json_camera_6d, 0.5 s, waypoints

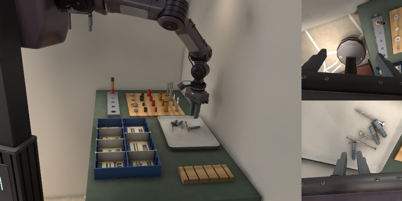R 198 65 1174, -7 93 37, -48 -36 80, 21. L -379 -387 1362, -6 93 37, 97 15 -20, 110. Base. Camera 571, 6 -93 -37
{"right": {"position": [0.198, 0.065, 1.174], "rotation": [-0.874, 0.123, -0.470, -0.481, -0.359, 0.800], "gripper": 0.021}, "left": {"position": [-0.379, -0.387, 1.362], "rotation": [0.243, -0.348, 0.905, 0.968, 0.149, -0.202], "gripper": 0.110}, "base": [0.000, 0.000, 0.000]}

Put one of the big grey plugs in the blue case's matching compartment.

{"right": {"position": [0.220, 0.059, 1.189], "rotation": [-0.919, 0.087, -0.384, -0.388, -0.368, 0.845], "gripper": 0.021}, "left": {"position": [-0.380, -0.387, 1.362], "rotation": [0.242, -0.349, 0.905, 0.968, 0.147, -0.202], "gripper": 0.110}, "base": [0.000, 0.000, 0.000]}
